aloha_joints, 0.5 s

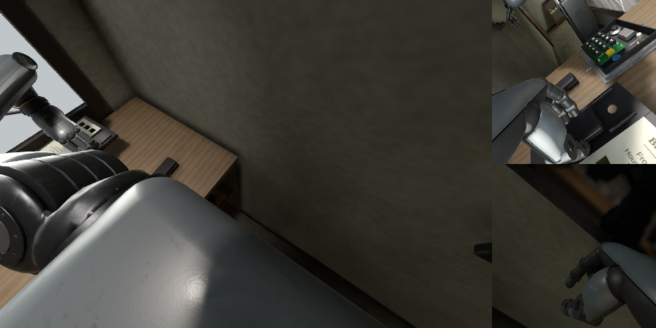R joints -43 37 49 136 69 -76 -9, 299 -520 193, 0 0 -100, 100 0 0, 7, tips 17 30 124, 25 63 125, 6 44 75, -13 40 67. L joints -49 66 43 73 108 -109 -132, 93 677 113, 0 0 -100, -3 100 0, 34, tips 17 -22 123, 26 -72 124, 6 -72 125, -15 -71 121. Torso joints 689. Base. Head 34 60. Camera 105 38 627, 41 28 -87, 56 -83 0
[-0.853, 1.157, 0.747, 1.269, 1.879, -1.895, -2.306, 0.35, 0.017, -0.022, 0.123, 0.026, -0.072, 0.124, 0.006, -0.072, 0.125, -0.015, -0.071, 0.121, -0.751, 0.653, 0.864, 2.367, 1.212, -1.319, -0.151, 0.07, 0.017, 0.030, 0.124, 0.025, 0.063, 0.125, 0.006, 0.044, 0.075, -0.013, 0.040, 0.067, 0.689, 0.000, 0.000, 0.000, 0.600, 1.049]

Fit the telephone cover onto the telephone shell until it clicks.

[-0.864, 1.149, 0.758, 1.271, 1.879, -1.897, -2.316, 0.20, 0.019, -0.053, 0.113, 0.025, -0.058, 0.121, 0.006, -0.060, 0.121, -0.015, -0.066, 0.120, -0.762, 0.637, 0.881, 2.377, 1.224, -1.320, -0.164, 0.08, 0.017, 0.030, 0.124, 0.025, 0.064, 0.125, 0.006, 0.044, 0.075, -0.013, 0.040, 0.066, 0.690, -0.015, 0.000, 0.009, 0.599, 1.049]
